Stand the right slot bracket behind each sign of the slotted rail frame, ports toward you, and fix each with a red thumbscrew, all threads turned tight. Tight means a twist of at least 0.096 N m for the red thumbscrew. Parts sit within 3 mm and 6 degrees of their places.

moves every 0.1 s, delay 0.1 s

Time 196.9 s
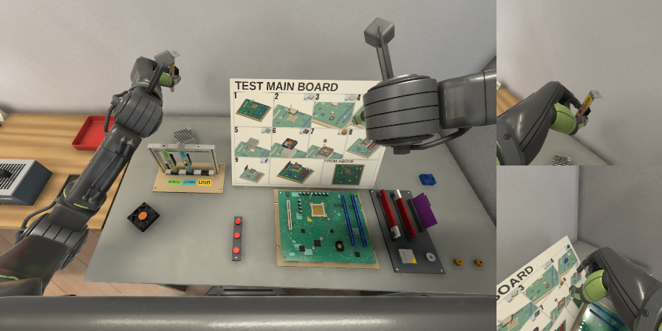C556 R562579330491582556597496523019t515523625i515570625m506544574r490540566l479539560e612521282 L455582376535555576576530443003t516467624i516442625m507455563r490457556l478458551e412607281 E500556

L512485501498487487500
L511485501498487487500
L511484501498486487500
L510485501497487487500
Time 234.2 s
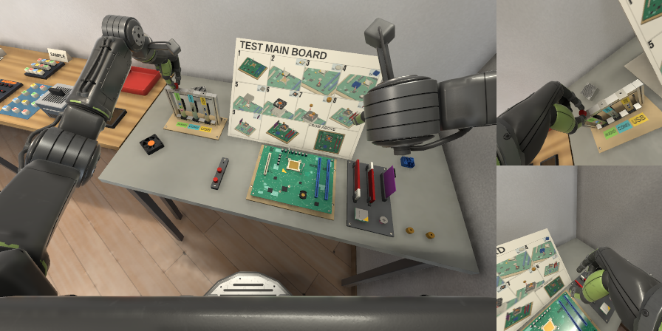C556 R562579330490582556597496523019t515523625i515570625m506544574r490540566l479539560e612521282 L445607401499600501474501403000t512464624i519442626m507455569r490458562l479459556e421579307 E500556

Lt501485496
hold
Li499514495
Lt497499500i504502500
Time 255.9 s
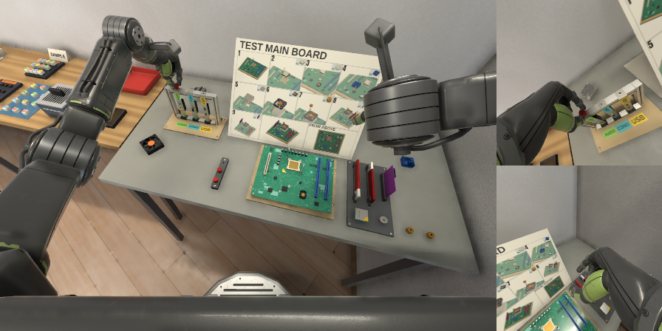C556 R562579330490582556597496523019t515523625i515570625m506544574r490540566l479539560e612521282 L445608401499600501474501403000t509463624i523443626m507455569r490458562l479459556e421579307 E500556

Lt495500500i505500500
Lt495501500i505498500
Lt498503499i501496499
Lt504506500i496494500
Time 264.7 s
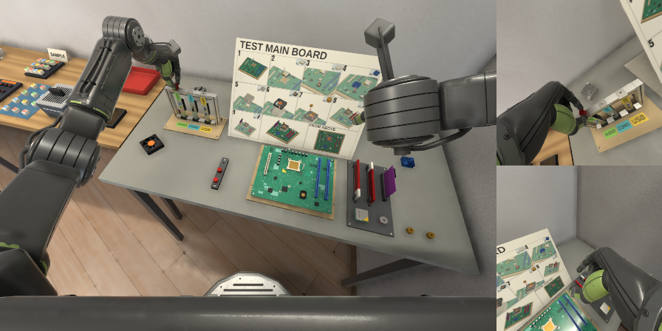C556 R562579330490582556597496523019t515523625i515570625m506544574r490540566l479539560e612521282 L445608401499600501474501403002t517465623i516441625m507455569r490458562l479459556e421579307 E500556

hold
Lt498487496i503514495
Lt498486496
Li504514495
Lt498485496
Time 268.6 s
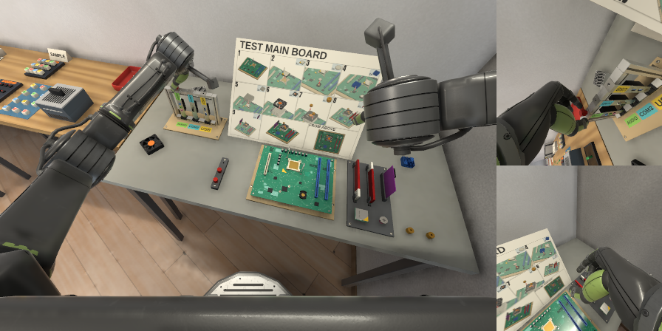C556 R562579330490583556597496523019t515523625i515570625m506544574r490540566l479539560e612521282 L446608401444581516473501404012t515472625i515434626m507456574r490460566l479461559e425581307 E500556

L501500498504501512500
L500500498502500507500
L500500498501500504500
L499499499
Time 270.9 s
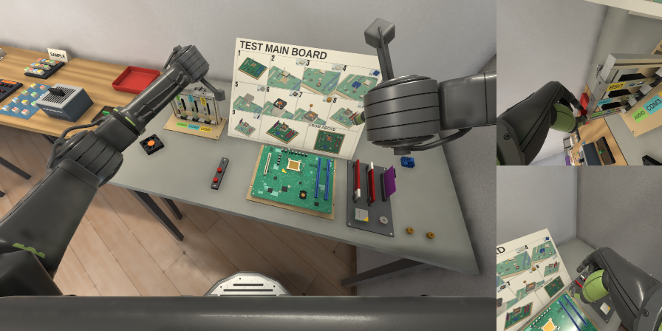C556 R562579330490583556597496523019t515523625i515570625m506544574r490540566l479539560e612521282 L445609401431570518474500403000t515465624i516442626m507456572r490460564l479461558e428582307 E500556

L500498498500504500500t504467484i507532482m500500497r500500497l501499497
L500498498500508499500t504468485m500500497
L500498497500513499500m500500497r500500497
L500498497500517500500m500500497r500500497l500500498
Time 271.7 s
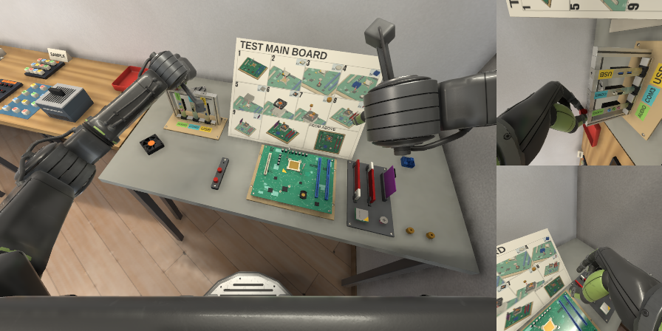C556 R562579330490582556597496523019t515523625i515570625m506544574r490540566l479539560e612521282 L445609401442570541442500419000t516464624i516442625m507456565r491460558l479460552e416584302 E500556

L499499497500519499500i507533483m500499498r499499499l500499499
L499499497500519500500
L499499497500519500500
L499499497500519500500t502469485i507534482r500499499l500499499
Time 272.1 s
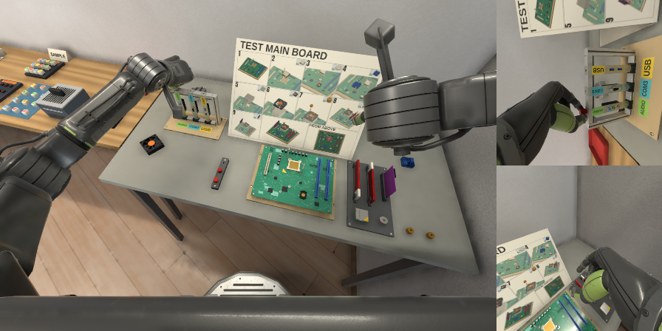C556 R562579330490582556597496523019t515523625i515570625m506544574r490540566l479539560e612522282 L445609401458570557420500441000t517463624i516441626m507455563r490459557l478459551e405581298 E500556

L498499497500519500500
L498499498499519499500
L499499498499515499500t500477490i506529486m500500499r500499499
L499499498500511500500t499476490
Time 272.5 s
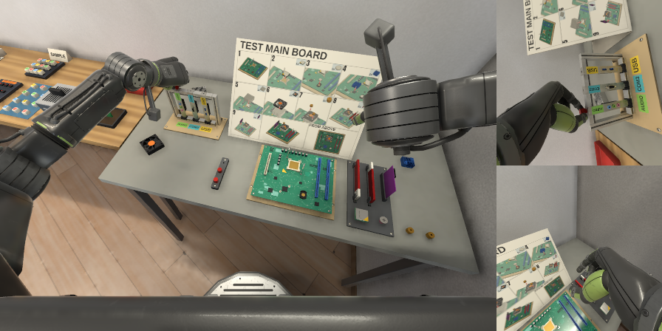C556 R562579330490583556597496523019t515523625i515570625m506544574r490540566l479539560e612522282 L445609401472571565408500461000t517462624i516441626m507455563r490458556l478458551e401579296 E500556

L500499497500506500500t500475489i506531484
Lt501472487i507534482
Lt501471486i507535481
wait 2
L500498498500500500500
hold
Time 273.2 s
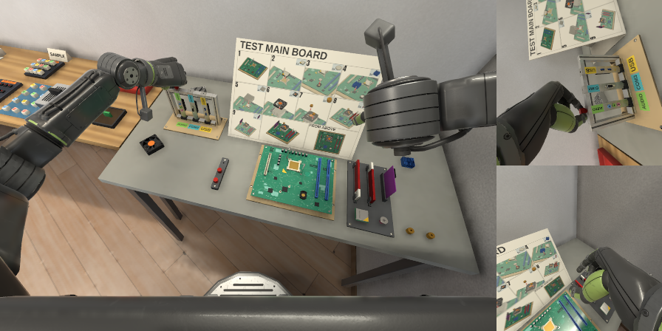C556 R562579329490583556597496523019t515523625i515570625m506544574r490540566l479539560e612521282 L445609401477571567405500468000t517462624i516442626m507455562r490457556l478458550e399577295 E500556

hold
hold
L500499499500500500500
hold
hold
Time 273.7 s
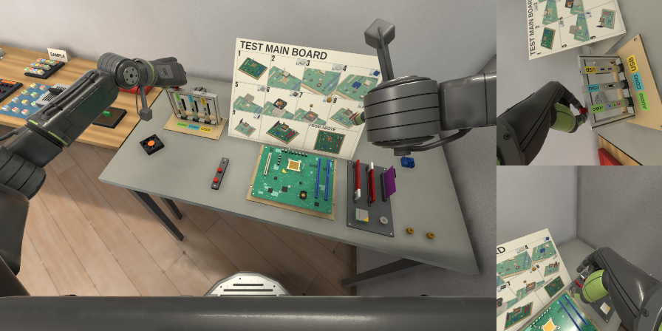C556 R562579329490582556597496523019t515523625i515570625m506544574r490540566l479539560e612521282 L445609401477570567405500468000t517462623i516442626m507455562r490457556l478458550e400578295 E500556

hold
L500498497t500479491i505525488
Lt502495498i501506498
Lt503503501i499496501
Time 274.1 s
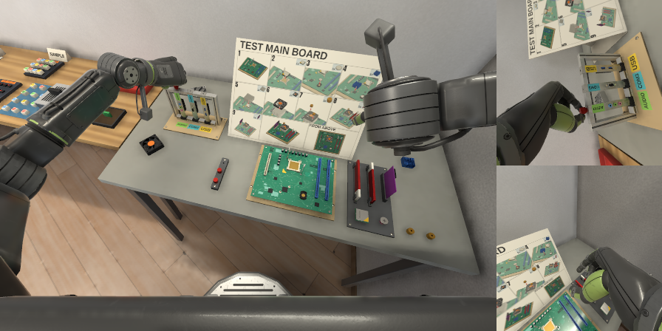C556 R562580329490583556597496523019t515523625i515570625m506544574r490540566l479539560e612521281 L445609401478570568405501468000t513460623i516445625m507455562r490457556l478458550e400578295 E500556

Lt503505501i499494501
Lt503507501i499493500m500500501r500500501
Lt502510500i500492499m500500502r500501502l500501501
Lt500507500i500494499m500501507r500502506l500502505
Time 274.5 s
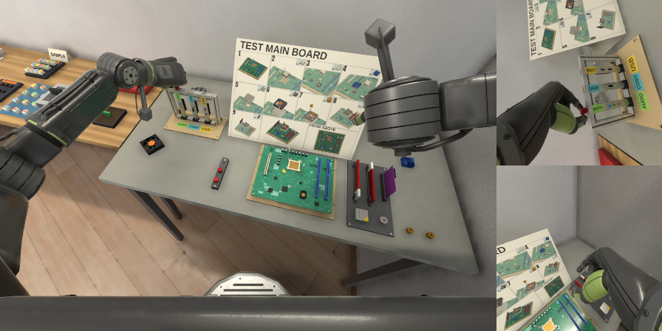C556 R562579329490582556597496523019t515523625i515570625m506544574r490540566l479539560e612521282 L445609401477570567405500468006t516466624i515437626m507455563r490457556l478458550e399578296 E500556

Li500497499m500503507r500501504l500502504
Li500501500m499502508r500501506l501501506
Lm499500505r500501505
Lm499499504r500501505l501500504
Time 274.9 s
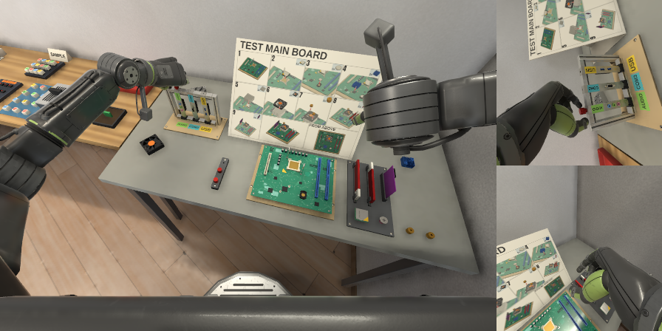C556 R562579330490583556597496523019t515523625i515570625m506544574r490540566l479539560e612522282 L445609401477571567405500468012t516472624i515433625m506457572r490459563l479461557e400578296 E500556

Lr500500502
Lr500500501
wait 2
L501499499
hold
L501499499
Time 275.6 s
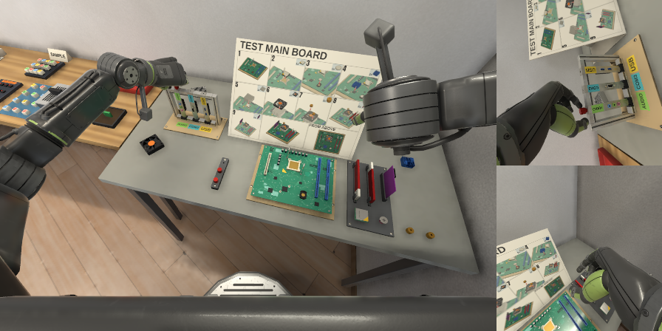C556 R562579330490583556597496523019t515523625i515570625m506544574r490540566l479539560e612522282 L445609401477571567405500468012t516472624i515434625m506457574r490460566l479461559e400578296 E500556

hold
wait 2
L501499498500498500500
L502499497500494500500
L503499497500489500500
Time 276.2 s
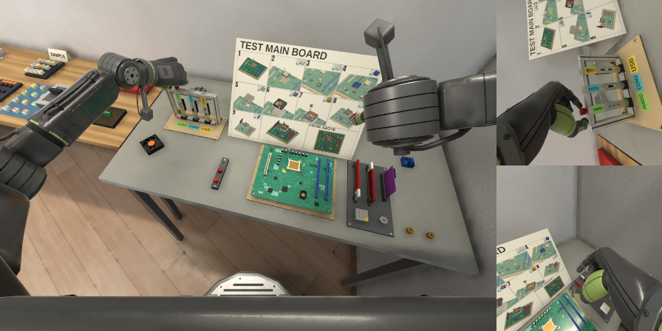C556 R562579330490583556597496523019t515523625i515570625m506544574r490540566l479539560e612522282 L445609401477571567406500467012t516472624i515434625m506457574r490460566l479461559e400578296 E500556

L503499499500485500500
L503498500500483500500
L503498500500482500500
L502498500500481500500
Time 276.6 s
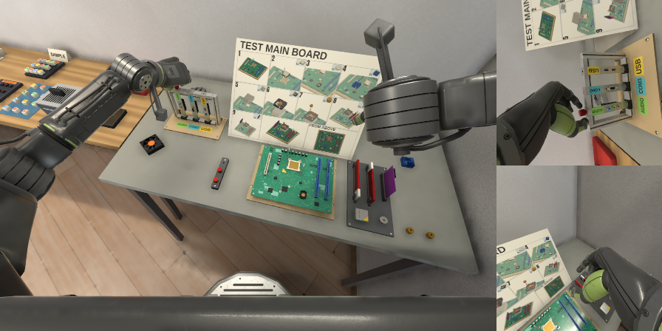C556 R562579330490583556597496523019t515523625i515570625m506544574r490540566l479539560e612522282 L445609401462571559416500446012t516472624i515434625m506457574r490460566l479461559e404581297 E500556

L502499501500481500500
L502499501500481501500
L502499500500481501500
L502498501501481500500
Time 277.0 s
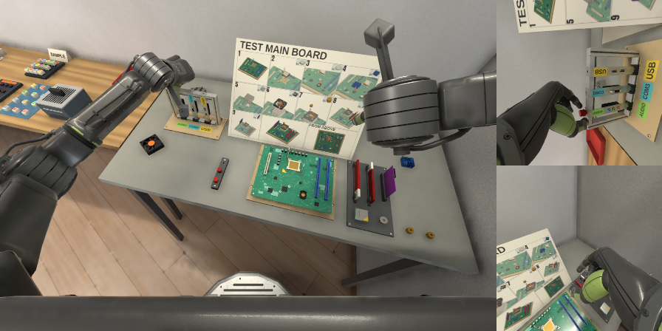C556 R562579330490583556597496523019t515523625i515570625m506544574r490540566l479539560e612522282 L446609401447571546434499425012t516472624i515434625m506457574r490460566l479461559e412583301 E500556

L502498501501481500500
L502498501500481500500
L501499500500482501500
L501499500500484501500
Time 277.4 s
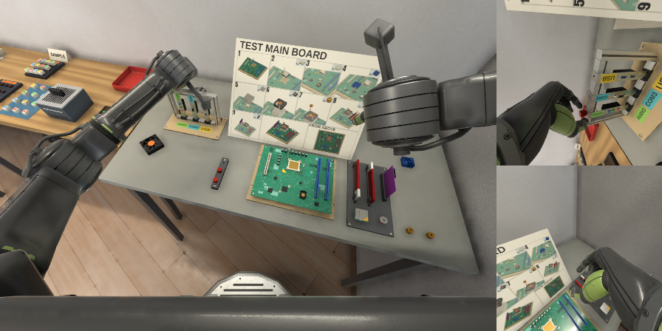C556 R562579330490583556597496523019t515523625i515570625m506544574r490540566l479539560e612522282 L446609401437571532455500411012t516472624i515434625m506457574r490460566l479461559e420583304 E500556

L501499500500487500500
L500498500500492500500
hold
L499499499500499500500
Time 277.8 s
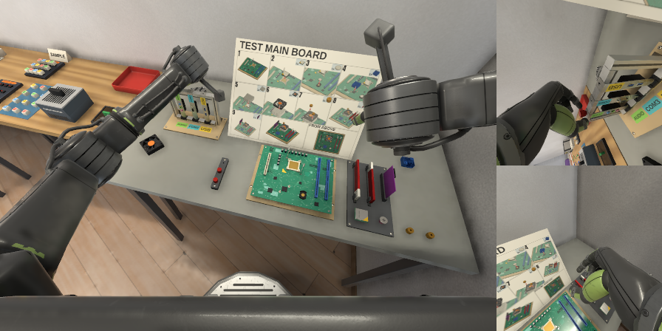C556 R562579330490583556597496523019t515523625i515570625m506544574r490540566l479539560e612521282 L446609401432571519473500404012t516472624i515434625m506457574r490460566l479461559e428582307 E500556

hold
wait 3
L499499498
L499499498501501500500t500497500i500504500
hold
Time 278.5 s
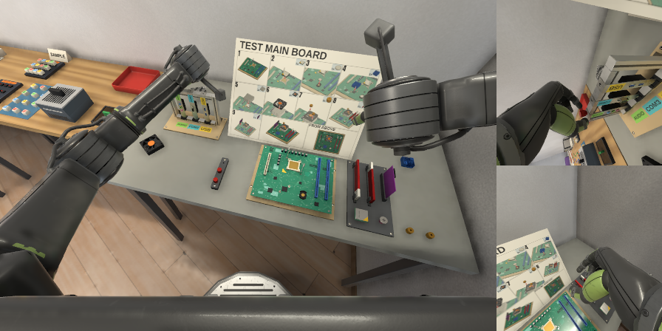C556 R562579330490582556597496523019t515523625i515570625m506544574r490540566l479539560e612522282 L446609401432571519474500404012t516472624i515434625m506457574r490460566l479461559e428582307 E500556

Li500505500
Lt499497500i500505500
Li500505500
Lt499497501i500505500
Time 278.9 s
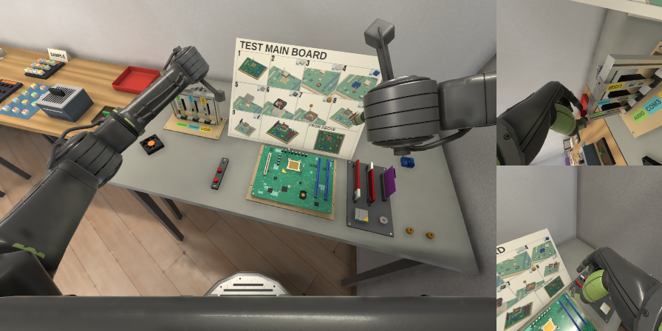C556 R562579330490582556597496523019t515523625i515570625m506544574r490540566l479539560e612522282 L446609401432571519473500404005t515468624i516440626m506457574r490460566l479461559e428582307 E500556

Lt500497501i500501500
Lt500496500
Lt501494498i502509497
Lt502482493i504521492m500500497r500500498l500500498
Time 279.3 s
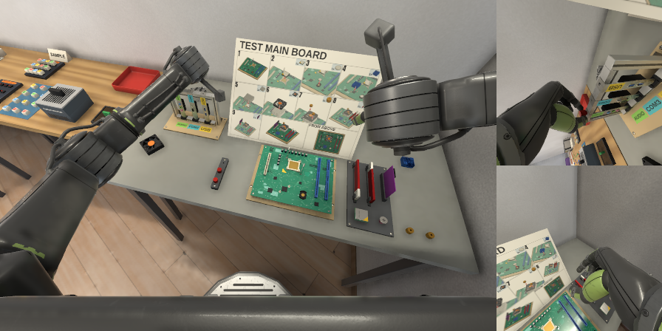C556 R562579330490582556597496523019t515523625i515570625m506544574r490540566l479539560e612522282 L446609401432571519473500404003t515467625i516440626m506457574r490460566l479461559e428582307 E500556

Lt503471486i506532484r500500497
Lt504469485i506533482m500500497l501500497
Lt504469485m500500497r500500497
L499498498500504500500m500500497r500500497l501499498
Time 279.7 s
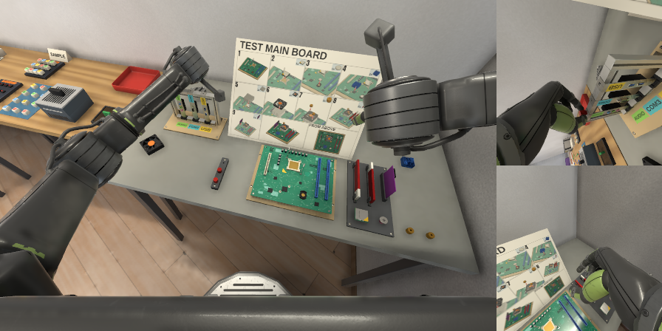C556 R562579330490583556597496523019t515523625i515570625m506544574r490540566l479539560e612521282 L446609401432571520473500404000t515465624i516443625m506456570r490460563l479461556e428582307 E500556

L499498497500508500500m500500497l500500498
L498498497500513500500m500500497r500500497l500500498e482500495
L498499497500516500500
L498499497500518500500m500500497r500499497l500499498
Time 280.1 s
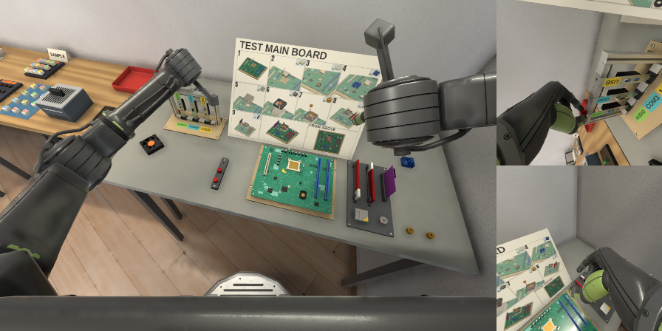C556 R562579329490583556597496523019t515523625i515570625m506544574r490540566l479539560e612521282 L446609401435570529459500409000t516464624i516443625m506456567r491460560l479460554e422583305 E500556

L498499497500519500500
L498499497500519500500t502471486m500500497l500499498
L498499497500519500500r499499498
L498499498500519500500
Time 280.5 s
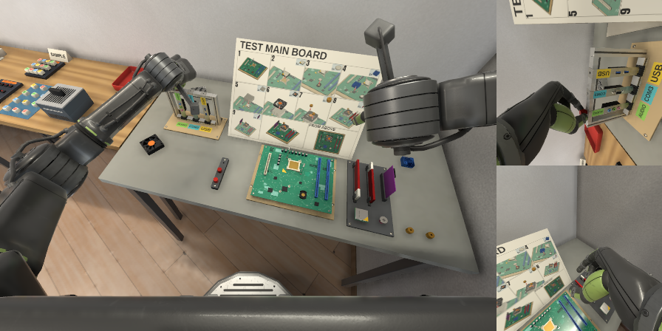C556 R562579330490582556597496523019t515523625i515570625m506544574r490540566l479539560e612522282 L446609401445570545436500423000t518463623i516442626m506456564r491459558l479459552e413583301 E500556

L498499498500519500500t500472487i507534482m500499499r499499499l500499499
L498499498500519499500
L498500498500520499500
L498500498500520500500t499473487i508536480r500498499
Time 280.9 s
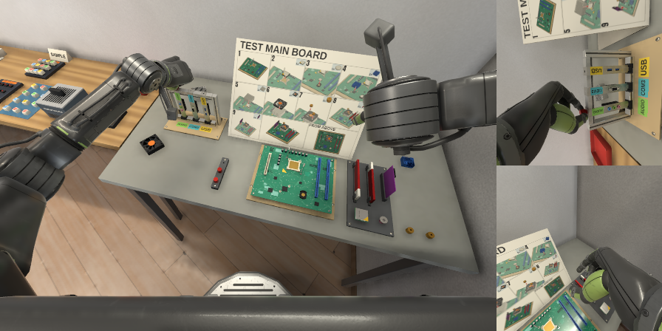C556 R562579330490582556597496523019t515523625i515570625m506544574r490540566l479539560e612522283 L446609401462570560415500447000t518463623i516442626m506455563r490458556l478458551e403580297 E500556

L497500499500518500500
L497500500499515500500
L497500500499511500500
L498500500500506500500t497473488i507535481
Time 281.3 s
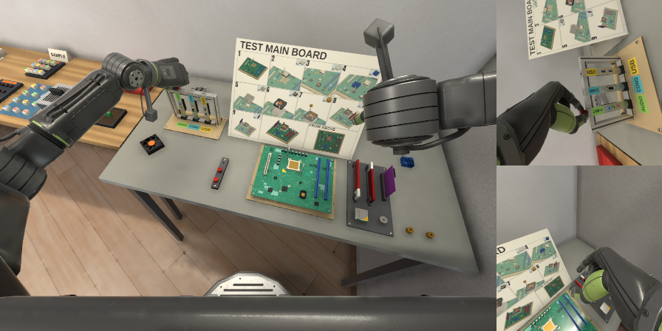C556 R562579330490582556597496523019t515523625i515570625m506544574r490540566l479539560e612522283 L446609400475571566406500465000t519463623i516442626m506455563r490457556l478458551e400578296 E500556

hold
hold
Lt497472487i506531482
hold
L496500503
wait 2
L499499500500500500500
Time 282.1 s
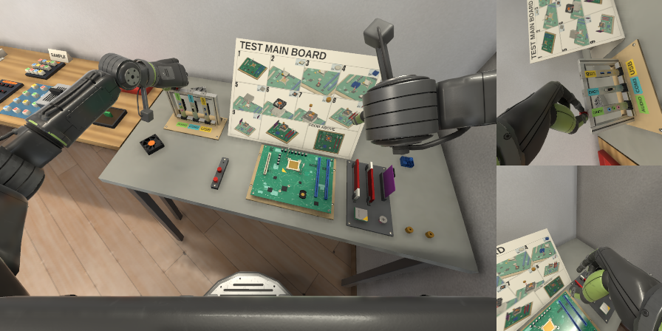C556 R562579330490582556597496523019t515523625i515570625m506544574r490540566l479539560e612522283 L446609400478571567405500469000t518464623i517445625m506455563r490457556l478458551e399577296 E500556

hold
L498499501t498472486i505526485
hold
Lt498482493i503517492
Lt499499500i501503499
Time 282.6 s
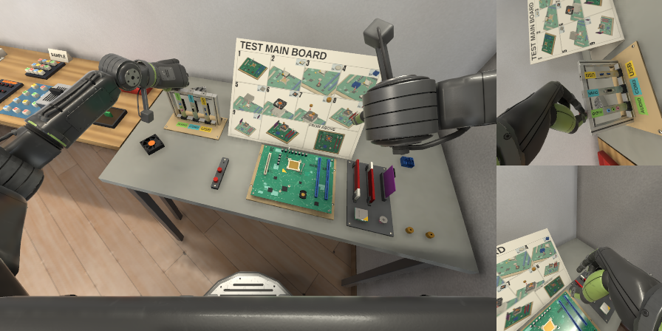C556 R562579330490582556597496523019t515523625i515570625m506544574r490540566l479539560e612522283 L446609399478571567405500469000t518461622i517448624m506455563r490457556l478458551e399578296 E500556

Lt499504501i500499500
Lt499506501i500496500
Lt498510501i499491500m500500502r500501501l500501501
Lt497511501i498487501m500499504r500501502
Lt497509501i498487501m500501506r500502506l501502505
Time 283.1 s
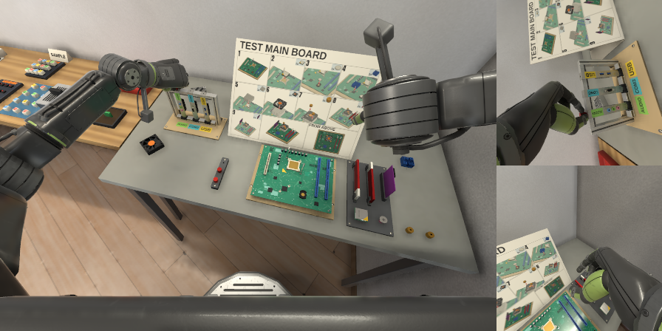C556 R562579330490583556597496523019t515523625i515570625m506544574r490540566l479539560e612522283 L446609400478571567405500469005t517469624i517442624m506455564r490457556l478459551e399577296 E500556

Lt498503501i499493501m500501504r500501504l501501504
Lt499499500i499499500m500502505r500502507l501501506
Li500501500m500501504r500501505
L500499499m500501504r500501504l500501504
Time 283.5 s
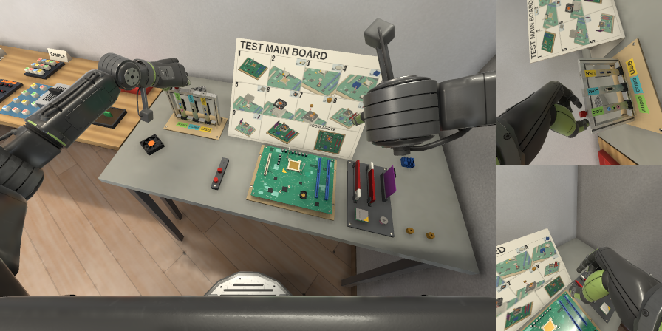C556 R562579330490582556597496523019t515523625i515570625m506544574r490540566l479539560e612522282 L446609400478571567405500469014t515473624i515433625m506457570r490460563l479460557e399577295 E500556

Lm500500502r500500502
Lm500499502
L500499499500499500500
L499499501500497500500
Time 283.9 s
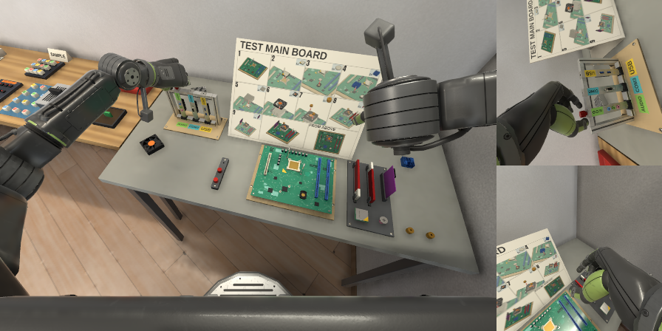C556 R562579330490582556597496523019t515523625i515570625m506544574r490540566l479539560e612521282 L446609400478571567405500469012t515473624i515433625m506457573r490460566l478461560e399577295 E500556

L499499502500493500500
L500499501500489500500
L501499500500486500500
L502499500501484500500
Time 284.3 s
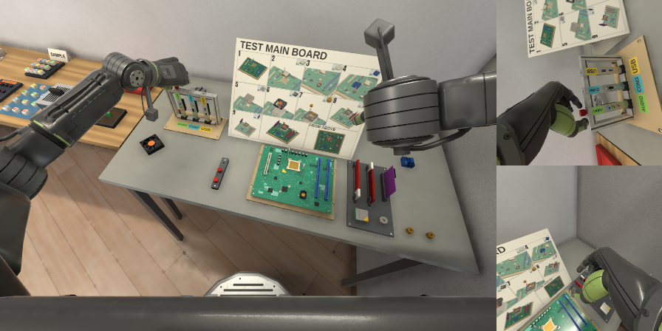C556 R562579330490583556597496523019t515523625i515570625m506544574r490540566l479539560e612522282 L445609401472571565408500460013t515473624i515434625m506456574r490460566l478461560e400578296 E500556

L502499500501483501500
L502498500500483501500
L502498500500483500500
L502498500500483500500
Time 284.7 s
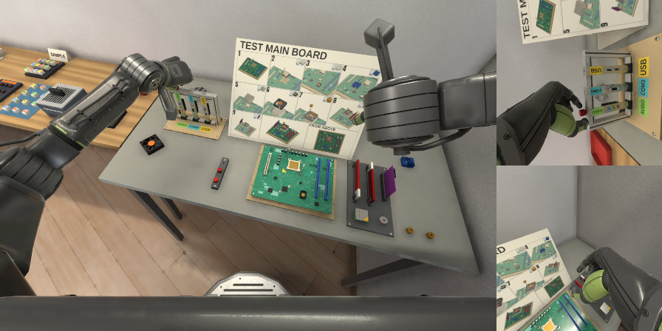C556 R562579330490583556597496523019t515523625i515570625m506544574r490540566l479539560e612522282 L445609401455571555423499437013t515473624i515434625m506456574r490460566l478461560e407582299 E500556

L502498500501484500500
L501498500501486500500
L501499500500489500500
L500499499500494500500
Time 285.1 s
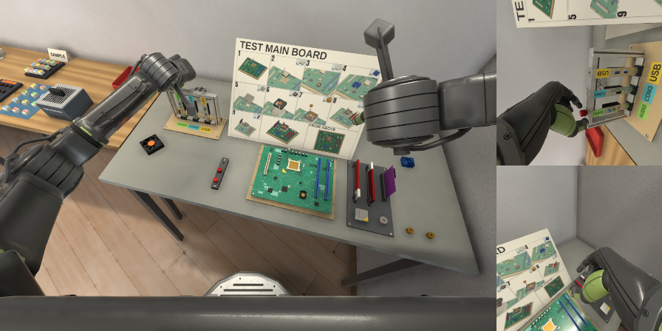C556 R562579330490583556597496523019t515523625i515570625m506544574r490540566l479539560e612521282 L446609401444571544439500421013t515473624i515434625m506456574r490460566l478461560e413583302 E500556

L500499499
L500499499500499500500
L500499499
hold
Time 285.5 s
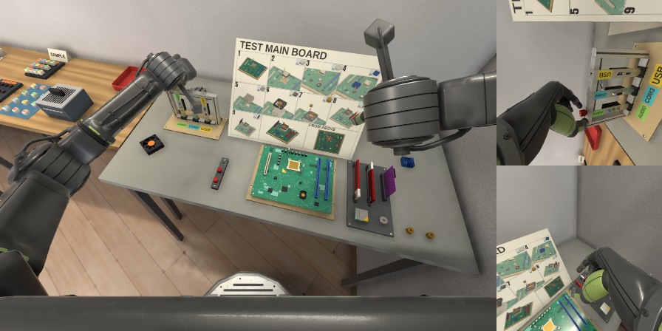C556 R562579330490582556597496523019t515523625i515570625m506544574r490540566l479539560e612521282 L446609401442571541442500418013t515473624i515434625m506456574r490460566l478461560e414583302 E500556

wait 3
L499499499500501501500t500496500i500503500
hold
L500498499500500500500t500496500i500503500
L500498499t500497500i500504500
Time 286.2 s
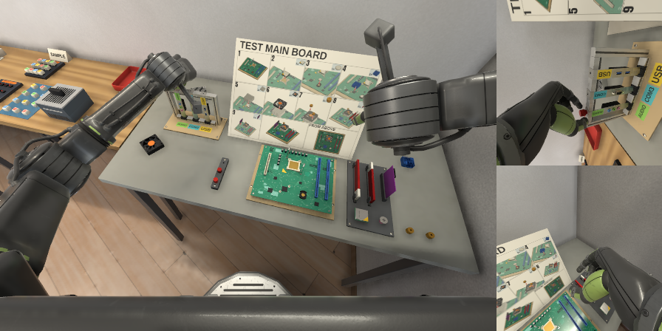C556 R562579330490582556597496523019t515523625i515570625m506544574r490540566l479539560e612521282 L446609401442570541441499419009t515470624i516436625m506456574r490460566l478461560e414583302 E500556

Lt500497500
Lt500497500i500504500
Lt499496500i500504500
Lt499501500i500504500
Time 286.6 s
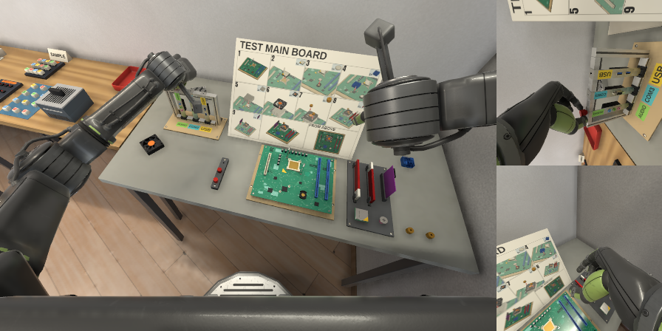C556 R562579330490582556597496523019t515523625i515570625m506544574r490540566l479539560e612522282 L446609401442570541442500419004t515467624i516439625m506456574r490460566l478461560e414583302 E500556

Lt500495499i501504499
Lt502483494i503516494m500500498r500500498l501499498
Lt503471487i505526487m500500497r500500497
Lt504468484i506529484m500500497l501500497
L500499498500501500500t504468485i506530484m500500497r500500497l501500497
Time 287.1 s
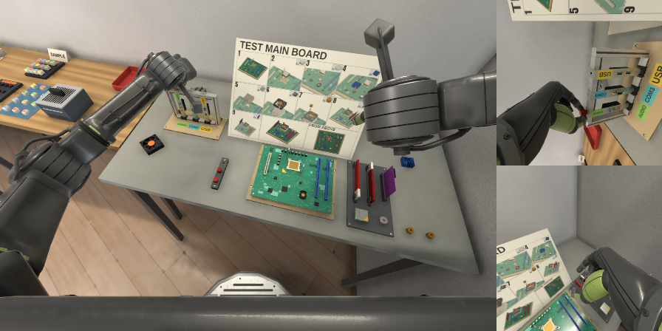C556 R562579330490583556597496523019t515523625i515570625m506544574r490540566l479539560e612522282 L446609401442570541442500419001t515465624i516442625m506456572r490460564l479460558e414583302 E500556

L500499498500504500500m500500497r500500497
L500499498500507500500m500500497r500500497l500500498
L499499497500511500500m500500497r500500497l500500498
L498499497500515500500
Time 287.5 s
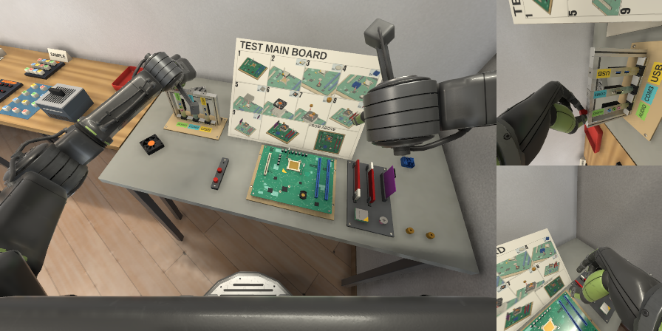C556 R562579330490583556597496523019t515523625i515570625m506544574r490540566l479539560e612521282 L446609401444570544437499422000t516464624i516442625m506456569r490460561l479461555e412583301 E500556

L499499497500517500500m500500497r500499497l500499498
L499499497500518500500
L499499497500518500500t503473488i506528486m500500497l500499498
L499499497499517499500t502470486i506531484m500500497r499499499
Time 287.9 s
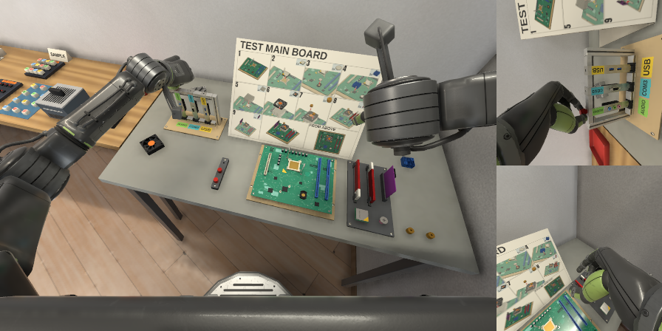C556 R562579330490583556597496523019t515523625i515570625m506544574r490540566l479539560e612521282 L445609401458570558419499441000t517463624i516442625m507456565r490459558l479460553e404581297 E500556

L499499497499517499500t502471486l500499499
L500499497500517500500i507532483m500499498r500499499l500499499
L500500497500514500500r500499499
L501500497500510500500e496493500
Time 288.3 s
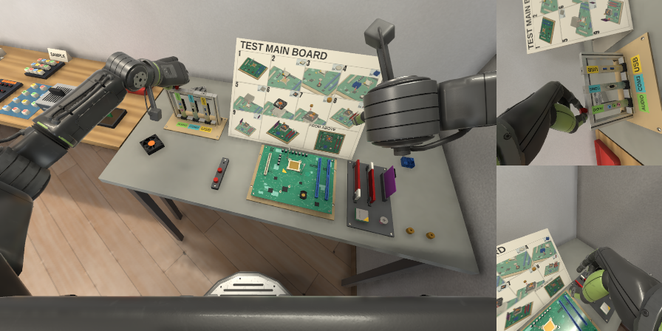C556 R562579330490583556597496523019t515523625i515570625m506544574r490540566l479539560e612521282 L445609401471570565408499460000t518462623i516441626m507455563r490459557l478459551e400578296 E500556

L501499498500506500500t500473487r500499499
hold
hold
hold
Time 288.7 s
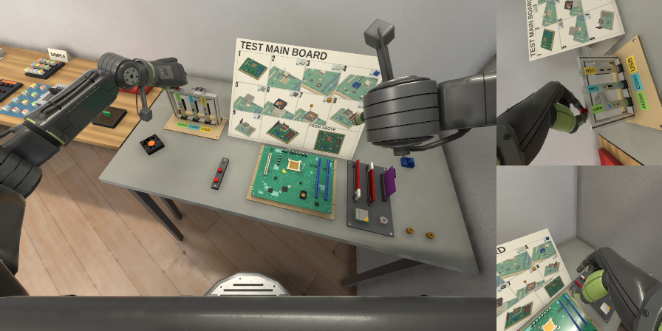C556 R562579330490583556597496523019t515523625i515570625m506544574r490540566l479539560e612522282 L445609401477570568405499468000t518462623i516440626m507455562r490457556l478458551e399576296 E500556

hold
Lt499486495i503518493
Lt500499500i500501500
Lt500502500i500498500
Lt500504500i500496500
Lt499507500i499494499m500500502r500501502l500501501
L500499499t498507500m500503504r500502506l501503503
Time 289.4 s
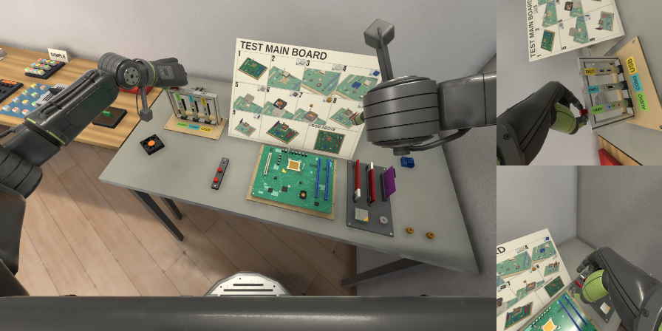C556 R562579330490582556597496523019t515523625i515570625m506544574r490540566l479539560e612522282 L445609401477570567405499469005t518466624i516437626m507455562r490457556l478458551e399576296 E500556

Li500498500m500503506r500501505l501502505
Lm500501508r500501503
Lr500500502l500500502
Lt499500501r500500502l500500502
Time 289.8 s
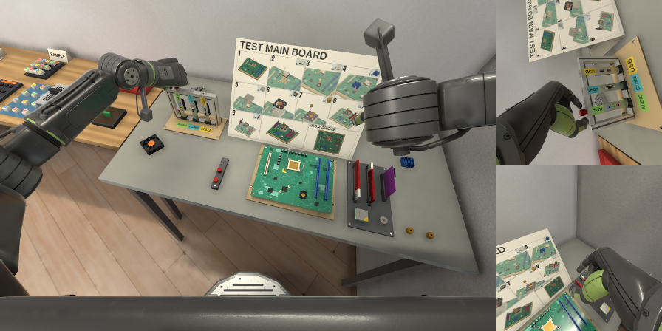C556 R562580330490583556597496523019t515523625i515570625m506544574r490540566l479539560e612522282 L445609400477570568405499469012t516472624i515434626m507457570r490459561l479461556e399576296 E500556

Lm499500502r500500502
Lm499500502r500500502l500500502
Lm500500502r500500502l500500502
L500499499500499500500r500500502
L501499499500496500500r500500502l501500502
